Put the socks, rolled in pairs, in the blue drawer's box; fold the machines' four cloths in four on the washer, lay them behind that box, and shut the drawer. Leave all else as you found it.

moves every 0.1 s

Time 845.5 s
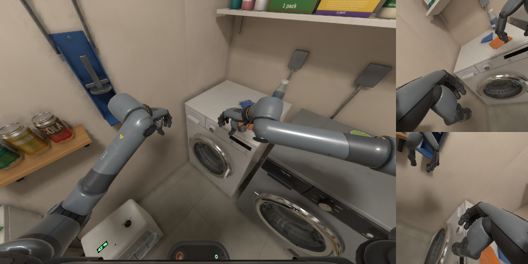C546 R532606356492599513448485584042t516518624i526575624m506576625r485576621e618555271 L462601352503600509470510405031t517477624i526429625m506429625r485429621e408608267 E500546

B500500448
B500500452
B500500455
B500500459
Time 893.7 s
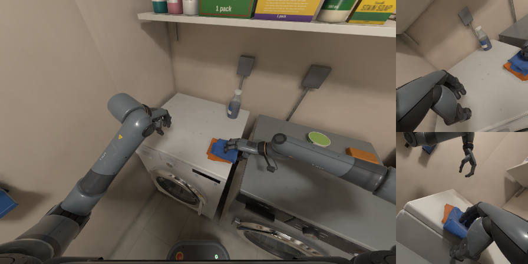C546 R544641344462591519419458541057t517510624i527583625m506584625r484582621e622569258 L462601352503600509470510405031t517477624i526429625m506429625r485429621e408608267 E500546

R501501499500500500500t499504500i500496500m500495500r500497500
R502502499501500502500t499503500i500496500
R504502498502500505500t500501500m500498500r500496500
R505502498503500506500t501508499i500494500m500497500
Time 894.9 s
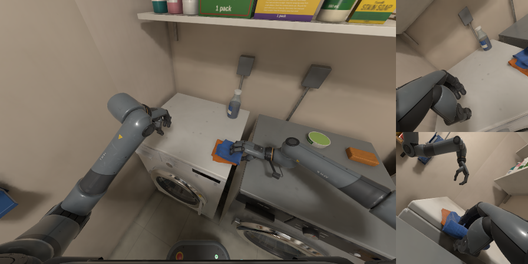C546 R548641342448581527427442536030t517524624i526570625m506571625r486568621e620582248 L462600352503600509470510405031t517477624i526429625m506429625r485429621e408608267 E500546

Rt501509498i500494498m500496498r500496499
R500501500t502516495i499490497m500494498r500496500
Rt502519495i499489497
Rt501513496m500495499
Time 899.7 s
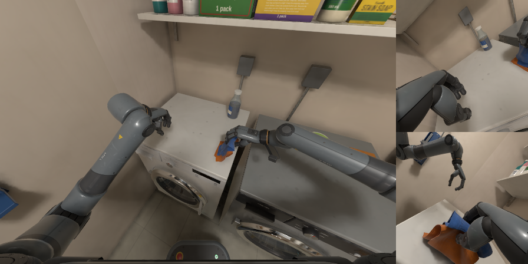C546 R538622347454586523423449539005t517538623i525559624m506559624r487555621e622569255 L462601352503600509470510405031t517477624i526429625m506429625r485429621e408608267 E500546

Rt503521491i499488495m500494497r500499500
Rt503520492i499488496r500499500
hold
hold
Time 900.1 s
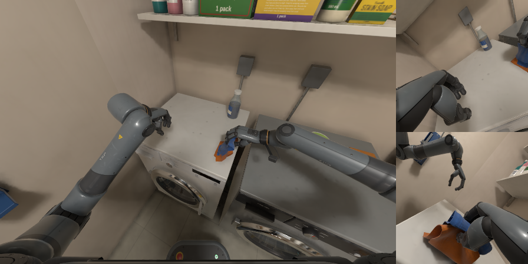C546 R538622347454586523423449538003t517540622i525559624m506559624r487556622e622569255 L462601352503600509470510405031t517477624i526429625m506429625r485429621e408608267 E500546

Rr500498499
R499498501499500499500i499487495
R495493504498501495500
R492490507496501492500
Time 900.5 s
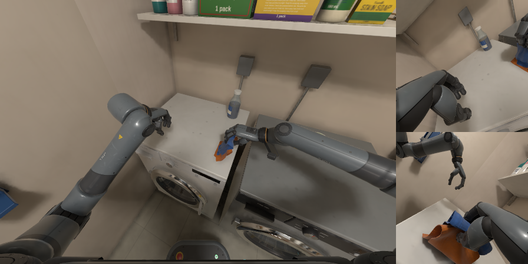C546 R537621348457588522422452540003t517539622i525559624m506559624r487556621e622567257 L462601352503600509470510405031t517477624i526429625m506429625r485429621e408608267 E500546

R491489508496501492500
R492489508496502492500
R493489508496502492500
R493489508496502492500
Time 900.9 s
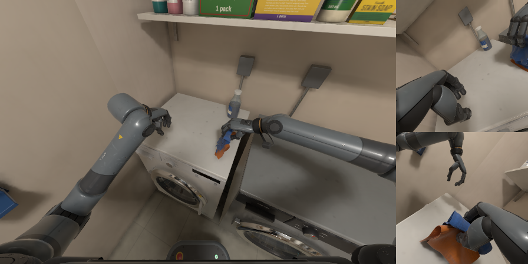C546 R534616352470594516417466545003t517539622i525559624m506559624r487555621e621559264 L462601352503600509470510405031t517477624i526429625m506429625r485429621e408608267 E500546

R492490508496502492500
R491490508496501492500
R492490508495501492500
R493490507495502492500
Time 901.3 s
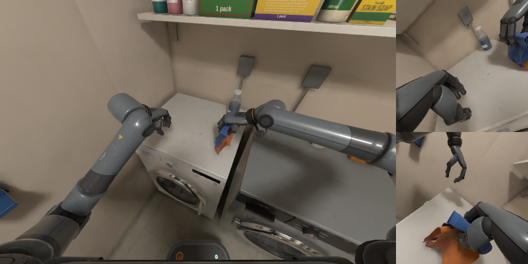C546 R531611355482598510415480549003t517539623i525559624m506559624r487555621e618557271 L462601352503600509470510405031t517477624i526429625m506429625r485429621e408608267 E500546

R492490506496504493500
R492491505498507495500
R493493503499510498500
R495494501499512499500
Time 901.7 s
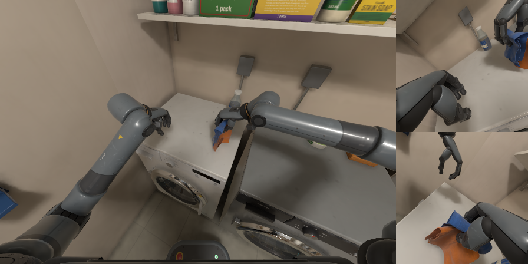C546 R528608357489599508421487559003t516539623i525559624m506559624r487555621e615556276 L462601352503600509470510405031t517477624i526429625m506429625r485429621e408608267 E500546

R495494499500515500500
R494495498501517501500
R495496498501517501500
R495495499501517501500
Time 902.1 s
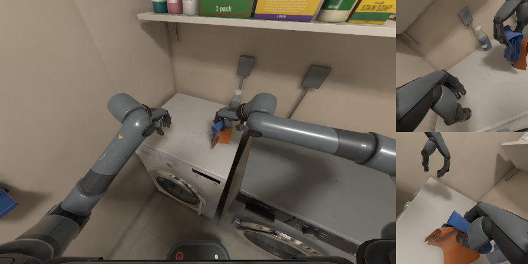C546 R526606357491599512438485577003t516539623i525559624m506559624r487555621e615558275 L462601352503600509470510405031t517477624i526429625m506429625r485429621e408608267 E500546

R494495499501517501500
R494495499501517501500
R494495499501517501500
R495495499501517500500e494506508
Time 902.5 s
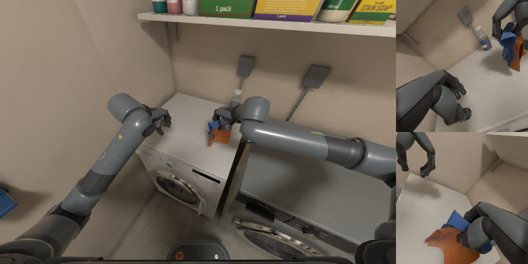C546 R523603357493599515460483590003t516539622i525559624m506559624r487555621e613563277 L462601352503600509470510405031t517477624i526429625m506429625r485429621e408608267 E500546

R495496499501516500500
R496496500501513500500
R497498500501507500500t504520492
hold
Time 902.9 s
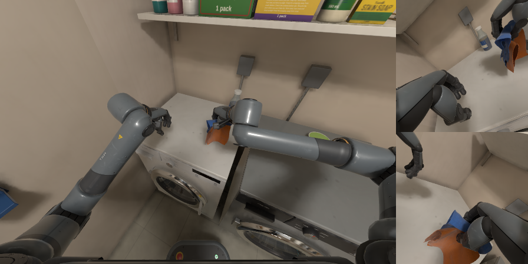C546 R522602357496598518475481595003t516539622i525559624m506559624r487555621e611565280 L462600352503600509470510405031t517477624i526429625m506429625r485429621e408608267 E500546

hold
hold
hold
hold
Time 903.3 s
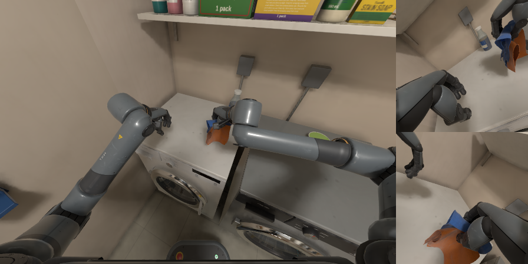C546 R522602357496598518474481595003t516539623i525559624m506559624r487555621e610565281 L462600352503600509470510405031t517477624i526429625m506429625r485429621e408608267 E500546

B498500500
B489500500
B477500500
R500497496500500500500 B465500500
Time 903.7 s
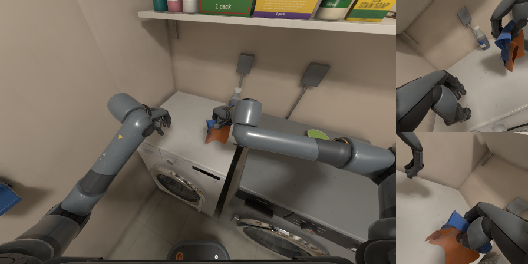C546 R522603356496598517474482595003t516539623i525559624m506559624r487555621e610565281 L462601352503600509470509405031t517477624i526429625m506429625r485429621e408608267 E500546

R500496494 B454500500
B446500500
B440500500
B438500500
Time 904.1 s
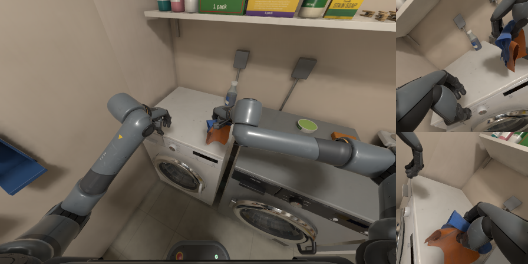C546 R522602356496598517474482595003t516539623i525559624m506559624r487555621e611565284 L462601352503600509470510405031t517477624i526429625m506429625r485429621e408608271 E500546

B438500500
B440500500
B446500500
B454500500
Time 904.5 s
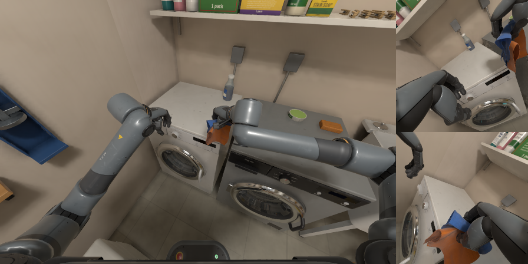C545 R522602357496598518474482595003t516539623i525559624m506559624r487555621e611565284 L462600352503599510470510405031t517477624i526429625m506429625r485429621e408608271 E500546

B464500500
B475500500
B488500500
B498500501
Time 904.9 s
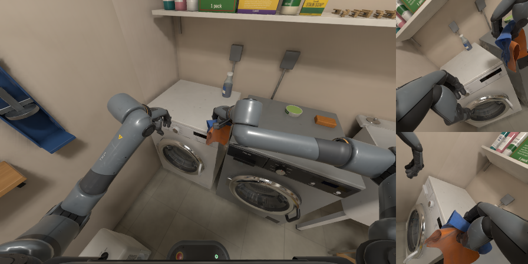C545 R522602357496598518474481595003t516539623i525559624m506559624r487555621e611565282 L462600352503599510470510405031t517477624i526429625m506429625r485429621e408608268 E500546

B501500505
B501500510
B500500516
B500500520
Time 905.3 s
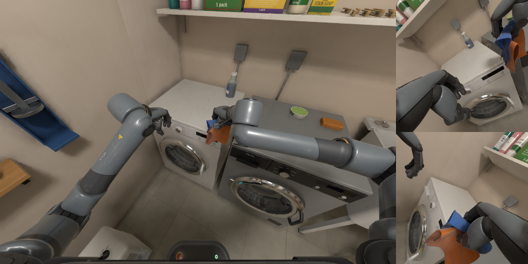C546 R522602356496598518474482595003t516539623i525559624m506559624r487555621e611565280 L462600352503600509470510405031t517477624i526429625m506429625r485429621e408608268 E500546

R499499499 B500500524
B500500528
L499501501 B500500533
B500500537
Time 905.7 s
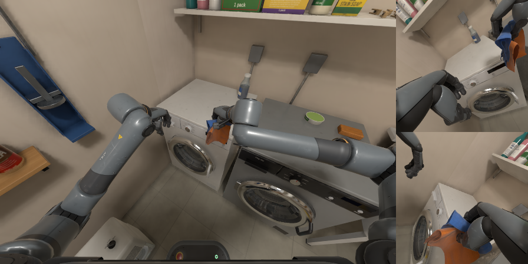C546 R522602356496598517474482595003t516539623i525559624m506559624r487555621e610565280 L462601352503600509470510405031t517477624i526429625m506429625r485429621e408608267 E500546

R499499499 B500500541
B500500545
R499500500 B500500549
B500500552
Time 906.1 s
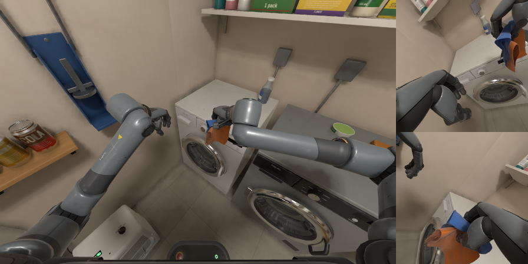C546 R522602357496598518474482595003t516539623i525559624m506559624r487555621e612565278 L462601352503600509470510405031t517477624i526429625m506429625r485429621e409608269 E500546

B500500556
B500500559
L499499499 B500500563
B500500566
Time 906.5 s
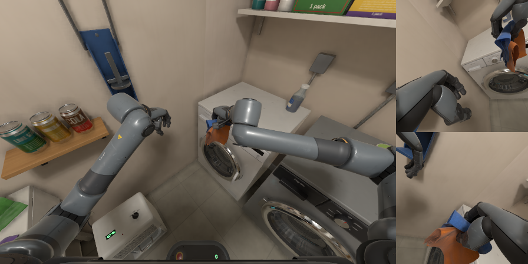C546 R522602357496598518474482595003t516539623i525559624m506559624r487555621e610565281 L462600352503600509470510405031t517477624i526429625m506429625r485429621e408608267 E500546

B500500569
B500500572
B500500575
B500500577
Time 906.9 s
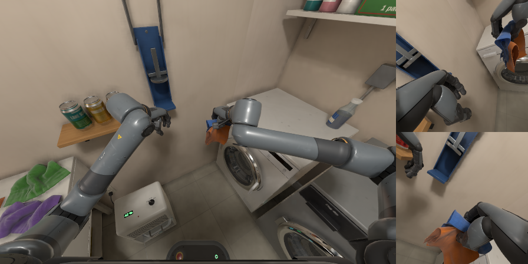C546 R522602357496598517474482595003t516539623i525559624m506559624r487555621e612565277 L462600352503600509470510405031t517477624i526429625m506429625r485429621e409608269 E500546

B500500579
R499500500 B500500581
B500500583
B500500584
